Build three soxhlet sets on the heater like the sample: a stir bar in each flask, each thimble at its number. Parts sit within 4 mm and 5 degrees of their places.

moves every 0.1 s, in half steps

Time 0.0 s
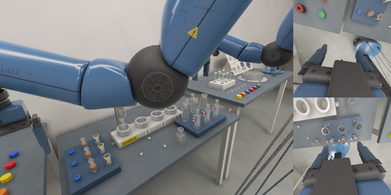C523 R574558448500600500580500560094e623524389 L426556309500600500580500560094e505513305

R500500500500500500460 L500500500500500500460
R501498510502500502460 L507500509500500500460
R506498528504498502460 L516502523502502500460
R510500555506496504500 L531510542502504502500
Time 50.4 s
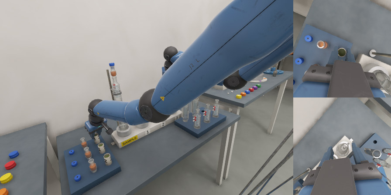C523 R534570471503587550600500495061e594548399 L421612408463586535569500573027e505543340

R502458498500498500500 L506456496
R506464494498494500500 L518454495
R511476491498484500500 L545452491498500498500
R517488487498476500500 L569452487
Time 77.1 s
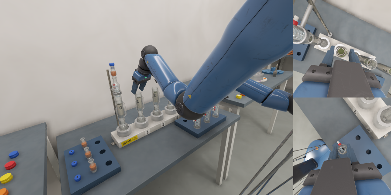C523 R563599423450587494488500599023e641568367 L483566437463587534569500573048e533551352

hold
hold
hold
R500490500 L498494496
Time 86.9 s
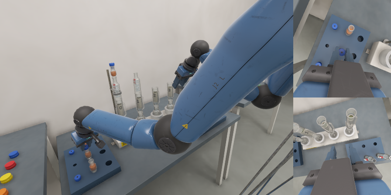C523 R539562436470582549585500552043e614562380 L420608380463586534568500573022e513554323

R498456500e498458500 L502464500e500458502
R502446498e494456502 L502444500e500458500
R504450498e496458502 L502448500e500458500
R502458500e500460500 L500456500e500460500
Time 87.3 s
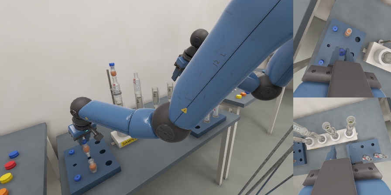C523 R539551436470582549585500552043e613553380 L421598380464587534568500573022e513545324

R500464500e502462500 L500462500e500460500
R498464500e502460498 L500462500e500460500
R500460500e500460500 L500460500e500460500
R502460500e500460500 L500460498e500460500
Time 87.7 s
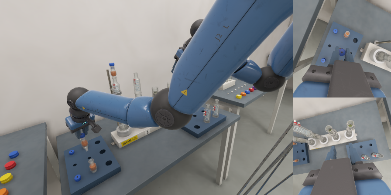C523 R539544436470582549585500552043e613544380 L421591380464587534568500573022e513536324

R502468500e506462496 L500468498e500460500
R500484498e508474497 L500484500e500470500
hold
R500500500
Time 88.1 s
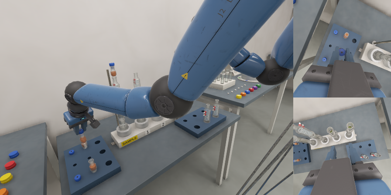C523 R539538436470582549585500552043e614538380 L421586380464587534568500573022e513530324

hold
hold
R500498500
hold
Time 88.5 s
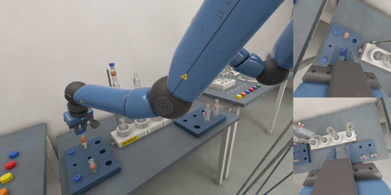C523 R539539436470582549585500552043e614538380 L420586380464587534568500573022e513530324

R508504501500494500500 L506486502
R520510503498488498500 L514470507
R536524507496482496500 L529452516
R549538509496474496500 L546436527498500500500
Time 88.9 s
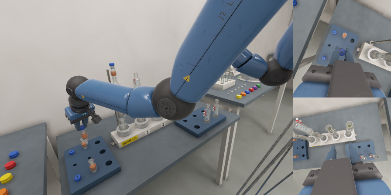C523 R541540436468583546582500558043e619540379 L423581381464587534568500573022e515532324

R559548512494468496500 L560428536
R565552513494466496500 L565426541498500498500
R567552513494466496500 L567426541
R565552513494466494500 L565428541
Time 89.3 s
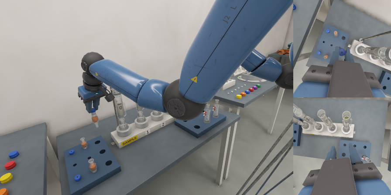C523 R557553440460586532563500578043e632543375 L438563390464587533568501573022e521534326

R563552512497466492500 L565428543498502498500
R563552512497466492500 L565428543
R567554513497466492500 L563426545500500498500
R569554515497466492500 L563426547
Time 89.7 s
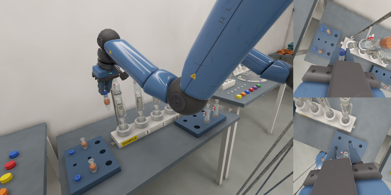C523 R571565442458589518540500592043e638543371 L452547399465588532569500573022e524533332

R567554513499466492500 L563428551
R567552513499466492500 L560428554
R567552513499464492500 L558430558
R567552515499464492500 L554434562502500500500
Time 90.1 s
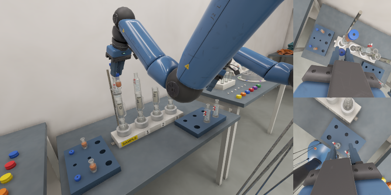C523 R586577445460592506514500599043e640543371 L465532411465588532569500573022e524528342

R563552514501468492500 L551438568502500502500
R559548512501472492500 L551442574502500502500
R545540509501478492500 L549448574
R530532506500484494500 L543454567502502502500
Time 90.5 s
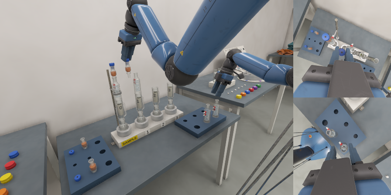C523 R599587448465594497493500600043e640543373 L477519427464587533568500573022e526521355

R518524503 L534468557
R508516501502496498500 L525484542502500500500
R502508500 L516496523
R500500500500500500500 L507502511
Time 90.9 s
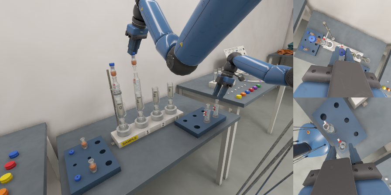C523 R601592449466594496488500599043e640543373 L483514437463587534569500573022e529516362

L502504504
hold
hold
hold
R500500498 L500500498
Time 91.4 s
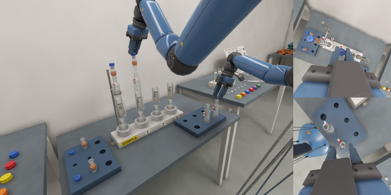C523 R601591449466594496488500599043e640543374 L483515437464587534569500573022e529516362

hold
hold
R498514498 L500510500
R498530498 L500520500
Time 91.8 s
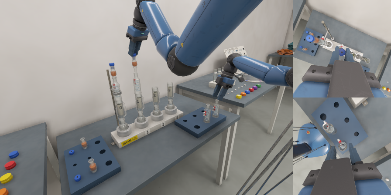C523 R601594448466594496488500599043e640543373 L483517437464587534569500573022e529517361

R500532498 L500528500
R500528498 L500528500
R500522500 L500524498
R500512500 L500514500
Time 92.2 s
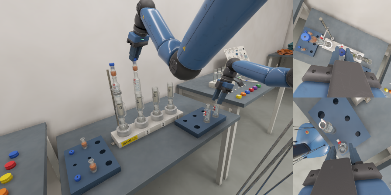C523 R601599448466594496488500599043e640543373 L483522437464587534569500573022e530519359

R500504500 L500506500
hold
hold
R500500500500500500473 L500500498500500500522
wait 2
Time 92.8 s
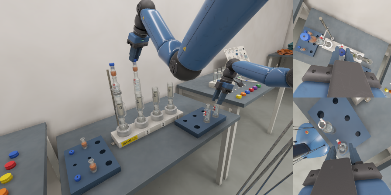C523 R601600448466594496488500599041e640543373 L483523437464586534569500573022e530520358

hold
hold
hold
hold
hold
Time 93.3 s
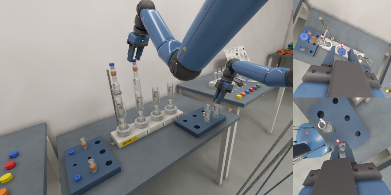C523 R601600448466594496488500599022e640543373 L483523437464587534569500573044e530520358

R502490498500500500490 L502490500
R502474498 L502474500
R496460500500502500500 L495468492
R488452501500506500500 L482472477
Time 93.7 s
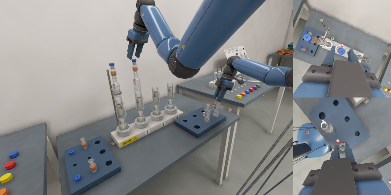C523 R601595448466594496489500599022e640543373 L483519437464587534569500573044e529518360

R472446502500514500500 L467484454
R452442503500524500500 L452498434
R438440504500530502500 L443512422
R431440505500534502500 L440522420
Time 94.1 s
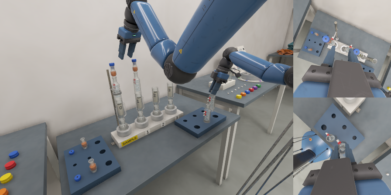C523 R591583449466594502505500600022e638543374 L473518424464586535569500573044e524522353

R431442507500536502500 L441528420
R431444507500536502500 L441532422500500502500
R431444507500536500500 L441536424
R433444505500534500500 L443538424500500500500
